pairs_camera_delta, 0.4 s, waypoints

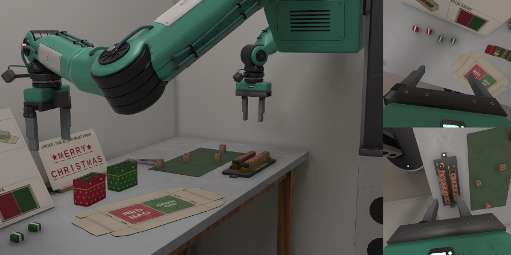R 207 -34 1787, 0 98 19, -87 -9 49, 45. L -318 27 1195, 1 98 19, 35 -18 92, 110. Base. Camera 486, -1 -98 -19

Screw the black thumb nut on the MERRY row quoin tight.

done
